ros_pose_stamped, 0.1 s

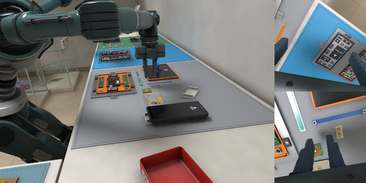R 477 -288 904, -1 1 -100, 94 -35 -1, 23. L 402 111 1078, 0 0 -100, 0 100 0, 110. Base. Camera 98 -934 1179, 40 82 -42, 89 -46 -6
right_pose: {position: {x: 0.4770, y: -0.2878, z: 0.9039}, orientation: {x: -0.821, y: -0.571, z: 0.001, w: 0.005}}
right_gripper: {position: 0.0228}
left_pose: {position: {x: 0.4018, y: 0.1112, z: 1.0778}, orientation: {x: -0.001, y: 1.000, z: 0.000, w: 0.000}}
left_gripper: {position: 0.1100}
base: {forward: 0.0000, left: 0.0000, turn_left: 0.000}

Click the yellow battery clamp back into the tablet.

right_pose: {position: {x: 0.5062, y: -0.2997, z: 0.8979}, orientation: {x: -0.821, y: -0.571, z: -0.001, w: 0.002}}
left_pose: {position: {x: 0.4017, y: 0.1111, z: 1.0777}, orientation: {x: -0.001, y: 1.000, z: 0.000, w: 0.000}}
base: {forward: -0.0003, left: -0.0001, turn_left: 0.000}
